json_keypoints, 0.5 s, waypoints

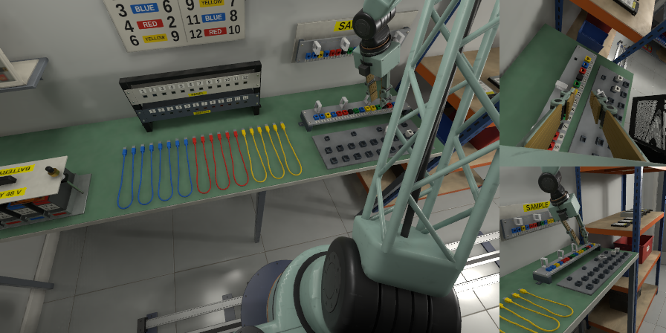R 647 -474 971, -9 -47 -88, -94 -25 23, 40. Base. Camera 49 195 1579, 53 -12 -84, -22 -98 0
{"arm": {"points": [658.1, -417.9, 1076.4, 675.2, -466.4, 963.9, 618.9, -481.2, 977.7]}, "base": [0.0, 0.0, 0.000]}

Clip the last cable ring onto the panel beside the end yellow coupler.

{"arm": {"points": [557.0, -511.6, 1066.8, 586.6, -504.7, 946.9, 544.1, -546.9, 948.9]}, "base": [0.0, -0.1, 0.000]}
